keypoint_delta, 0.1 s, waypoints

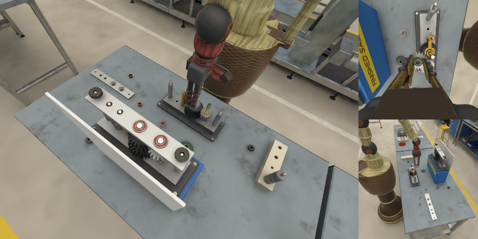R 93 476 379, -1 100 0, 58 0 82, 25. Base. Camera 675, 7 86 51, 100 -8 0

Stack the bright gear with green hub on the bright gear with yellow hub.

R522494493516500518486500477 B501500500
